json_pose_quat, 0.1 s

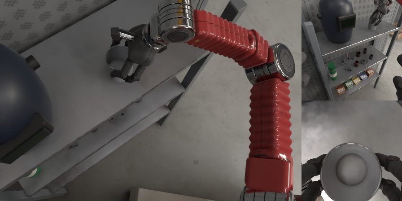R 404 -547 482, 47 9 -88, 18 -98 0, 59, tips 19 -38 146, 18 37 146, -18 37 146, -18 -39 147. L 448 112 657, 19 -91 -37, -98 -21 0, 126, tips 18 74 147, 18 -74 147, -18 -74 147, -18 74 147. Camera 345 -240 1197, -5 -29 -96, -98 -16 10
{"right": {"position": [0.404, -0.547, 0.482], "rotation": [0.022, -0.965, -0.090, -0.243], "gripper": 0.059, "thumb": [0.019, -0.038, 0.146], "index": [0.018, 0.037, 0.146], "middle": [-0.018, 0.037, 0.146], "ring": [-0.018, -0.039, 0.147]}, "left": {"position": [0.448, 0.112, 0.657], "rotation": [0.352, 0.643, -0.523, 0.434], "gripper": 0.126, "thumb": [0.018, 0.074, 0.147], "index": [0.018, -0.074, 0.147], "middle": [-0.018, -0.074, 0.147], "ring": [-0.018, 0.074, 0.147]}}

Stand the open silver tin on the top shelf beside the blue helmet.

{"right": {"position": [0.404, -0.546, 0.474], "gripper": 0.044, "thumb": [0.019, -0.027, 0.145], "index": [0.018, 0.021, 0.144], "middle": [-0.018, 0.021, 0.144], "ring": [-0.018, -0.021, 0.144]}}
